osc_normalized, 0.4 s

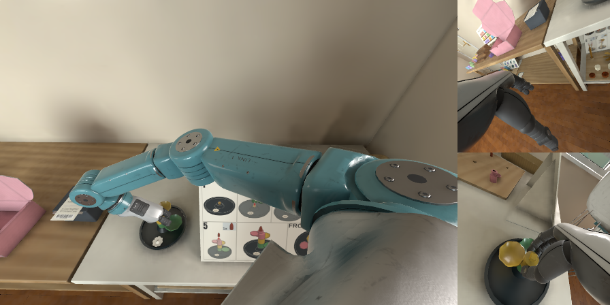R 480 -99 80, 20 -14 -97, -88 -46 -12, 27, tips 16 27 124, 24 68 125, 6 69 125. L 264 312 65, -6 0 -100, -100 0 6, 96, tips 15 12 123, 21 -106 124, 4 -106 125. Base. Head -45 42. Camera 117 -60 619, 52 -53 -67, -71 -70 0

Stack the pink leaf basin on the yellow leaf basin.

[0.000, -0.001, 0.031, 0.000, 0.000, 0.000, 0.21, -0.001, -0.043, 0.000, 0.001, 0.032, 0.001, 0.003, 0.028, 0.000, 0.000, 0.000, 0.000, 0.000, 0.000, 0.000, -1.00, 0.000, 0.000, 0.000, 0.000, 0.000, 0.000, 0.000, 0.000, 0.000, 0.000, 0.000, 0.000, 0.000, 0.000]
